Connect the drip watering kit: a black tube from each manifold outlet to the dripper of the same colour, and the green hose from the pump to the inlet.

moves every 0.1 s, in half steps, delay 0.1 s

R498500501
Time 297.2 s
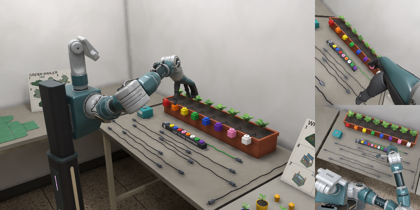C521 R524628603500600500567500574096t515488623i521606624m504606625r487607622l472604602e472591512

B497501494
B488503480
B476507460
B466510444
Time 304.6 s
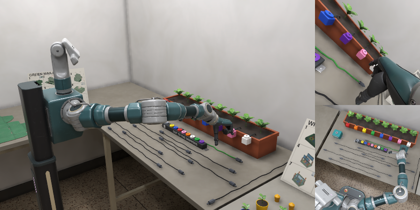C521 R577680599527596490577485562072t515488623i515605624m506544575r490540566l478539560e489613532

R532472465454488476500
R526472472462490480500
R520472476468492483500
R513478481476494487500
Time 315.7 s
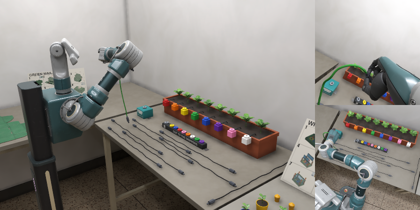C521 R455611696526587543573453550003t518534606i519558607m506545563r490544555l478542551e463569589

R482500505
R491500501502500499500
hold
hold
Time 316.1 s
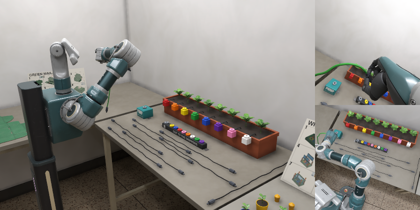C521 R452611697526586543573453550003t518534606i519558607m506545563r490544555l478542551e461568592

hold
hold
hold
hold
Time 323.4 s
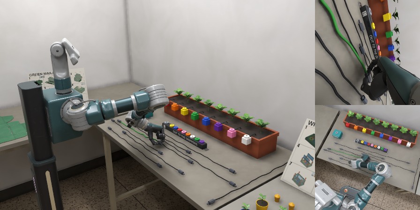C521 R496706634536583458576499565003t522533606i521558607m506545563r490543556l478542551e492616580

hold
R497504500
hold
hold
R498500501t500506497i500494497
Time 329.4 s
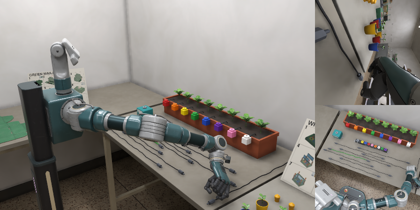C521 R546702512445575462556500417017t517524607i518569607m506544574r491540566l479539560e488628524

R492530499496496498500
R493528500496498498500
R493522500
R496512501
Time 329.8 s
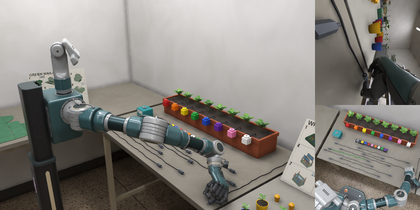C521 R545708511447574459558496418017t517524607i518569607m506544574r491540566l479539560e488631525

hold
R497502500t501500500
hold
Rt502500500
Rt502502501i500498501
R497500495t502504501i500496501
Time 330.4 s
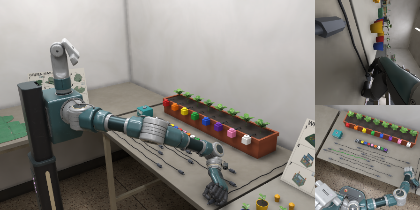C521 R545710512447574459558496418016t515525606i518569607m506544574r491540566l479539560e488632526

R495500493
R495500493t502504500i500495500
Ri501495500
Ri501495500
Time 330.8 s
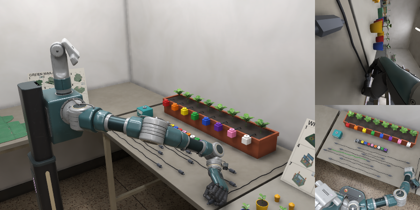C521 R545710511447574459558496418010t516529606i518564608m506543574r491540566l479539560e488631525

Rt501502500i500495500
Rt501503500i500495500
Rt501503500i501495500
Rt501499500i500499500
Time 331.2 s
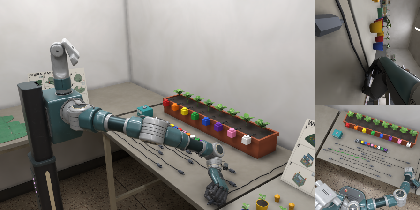C521 R545709511447574459557496418005t517531606i518559608m506543574r491540566l479539560e488631525

Rt502509496i502491495m500500498r500501498l500500499
Rt503519490i504482488m500500497r500500497l500500497
Rt504526484i506477482m500500497
Ri505477483m500500497r500500497
Rt504525485i506476483m500500497r500500497l501500498
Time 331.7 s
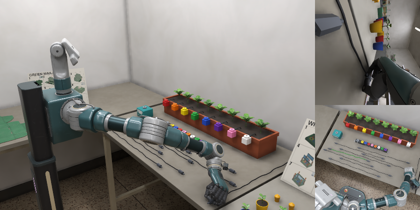C521 R545710511447574459558496418001t518534605i519558607m506544572r491540564l479539557e488631525

Rt503524485m500500497l501501498
Rm500500497r499500497l500501498
R496502498i506476481m500500497l500500498
R496500498m500500497r500500497l500500498
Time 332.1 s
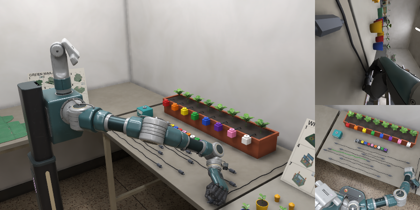C521 R545709511447574459558496418001t518535605i518558608m507544567r490540560l479540555e488631525

R496494498e495508493
R496482498m500500497r500501498l500501498e495504489
R496468498500500500500t502522486i505477483m500501498e491496484
R497458502t502518489i505480486m500501498r500501498l500501498e494486487
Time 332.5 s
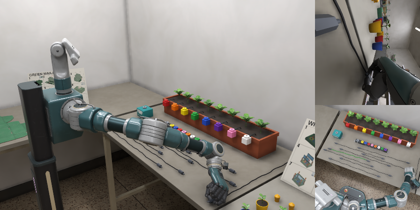C521 R545708510447574459558496418001t518535605i518558608m507544564r490540557l479541552e487632524

R496470501t501514492i504483490m500501498r500501498l500501498
R497486502t500510495i503487493m500501498
Rr499502499l500501499
hold
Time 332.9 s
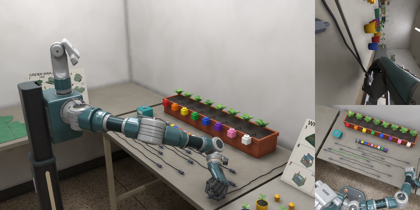C521 R544703511447574459558496418002t518534606i518558608m507545562r490541555l478542550e486630522

hold
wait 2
Rt500511494m500500501l500499501
hold
hold
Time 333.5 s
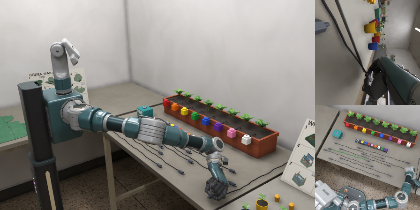C521 R544703511447574459558496418002t518534606i518558608m507545561r490543555l478542550e486630522

R496474501
R497446502500500497500
R498414501505500487500
R501394502512498475500
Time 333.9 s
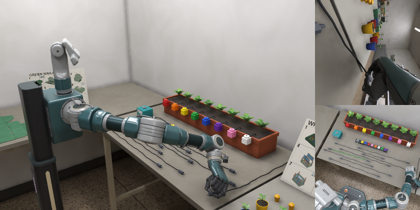C521 R544699511447574459558496418002t518534606i518558608m507545562r490543555l478542551e485628520

R505370504516498464500
R509354509519496457500t501514492i503485490
R514348512521496453500t501516490i504483488
R518350515523494452500t501519489i504481486
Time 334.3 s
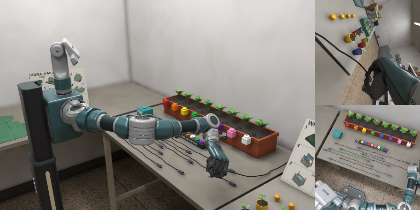C521 R547675512466588466558491419002t518534606i519558608m507545562r490543555l478542551e477622507

R522352517522494455500t502521487i504479484
R524354520522492455500t502523485i505477482
R529356524521492453500t503524484i506476481
R532360524519492455500e494476499
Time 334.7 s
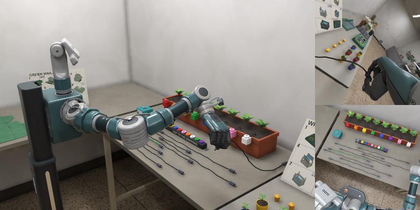C521 R553646516498598480557485419002t518535606i519557608m507545562r490543555l478542551e471619501

R538364530519490455500
R546368534519490455500
R553376541519488455500
R562384547521488456500
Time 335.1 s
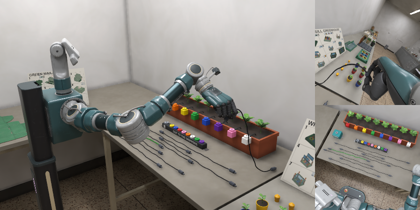C521 R562619522530595494556477421001t518535605i518558608m507545562r490543555l478542551e471614502

R571394553521486456500
R579406557521486456500
R579426557517486459500e520472539
R574444553515488465500
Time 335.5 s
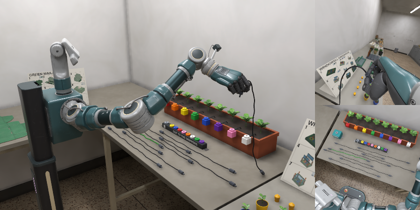C521 R578596532557582510556471422001t518535605i518558608m507545562r490543555l478542551e476607509

R560462543512492472500
R544480538509494479500
R514508534506498488500
R485536538505502497500t502522486i506477482
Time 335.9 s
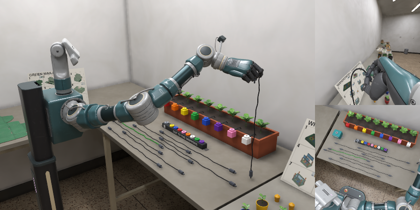C521 R592587542571568520554467423001t518535605i518558608m507545562r490543555l478542551e479604517

R462562546506506498500t501518489i505480485m500500499r500501499l501501499
R451578559507508500500t500514492i504483489m500501498
R445588571507510500500t500511494i503486491m500500499l500501499
R442590580508510501500t500514492i504484489
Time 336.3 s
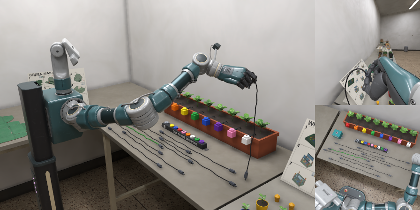C521 R588598551573565521551469420002t518535606i518558608m507546561r490543555l478542550e479608514

R438592585508510501500t501517490i504481487m500499501r500500501l500500501
R435588588510510500500t501519488i505479484l501499501
R433586589510512500500t502522486i505477482m500500501e519506531
R434582590510512500500t503524484i506476480e523498543
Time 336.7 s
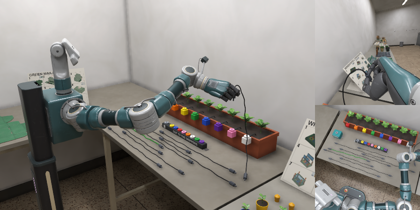C521 R576616567575564520545473415001t518535606i519558608m507545562r490543555l478542550e481613515

R437580595508510501500e528502554
R440578599507510500500t502524484
R442578602509512499500
R443576604509512499500t502522486i506477482e530492594
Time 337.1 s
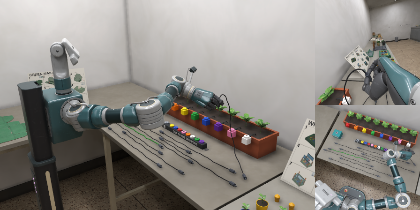C521 R565633586576562517538478410001t518535605i518558608m507545562r490543556l478542551e487613526

R447574606510510500500t501518489i505480485m500500499r500500499l500501499e522472604
R449572605509510499500t500514492i504483488r500501498e516468616
R452576602509512499500r500501499e511484627
R457584599509512499500t500513493i503484489e508516626
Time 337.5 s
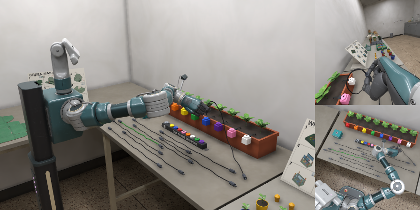C521 R555648608579560515531484406001t518535606i518558608m507545561r490544555l478543550e492610547

R468594591509512499500t501514493i504483489m500500501r500500501l501499501e505544614
R476606581509512499500t500510495i503487492e497550610
R486612564510510498500e491552599
R496610549509510496500t500512494i503486491e489564581
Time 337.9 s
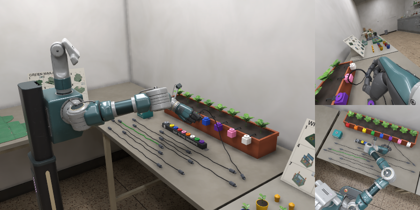C521 R549667626581558512522489403002t517534606i518557608m507545562r490544555l478542550e493615571

R504600529506508498500t501515492i504484489
R507584517504506499500t501517490i504481486r500499500
R506558508t502520488i505479484
R503538505t502519489i505480485
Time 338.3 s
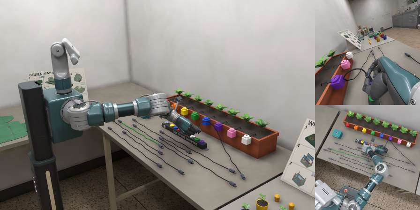C521 R550687633583556509516493402002t517534606i518558608m507545562r490544556l478542551e491628584

R501518502t501515492i503483488m500500499r499501499l500501499
Rt501510495i503487492
hold
Rm500500501l500499500
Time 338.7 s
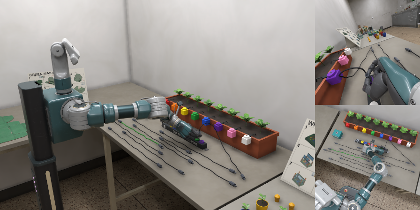C521 R551693634583555510516494401002t517534606i518558608m507545562r490544555l478543550e491631586

hold
R502500499500500497500
R507504495504500495500
R509508491504500492500
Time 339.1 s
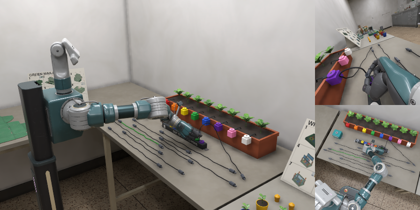C521 R551693634583554510516494401002t517534606i518558608m507545562r489544555l477542550e491631586

R510506490504500492500
R509508491504500492500r500499501l501500501
R505510494
R502512496
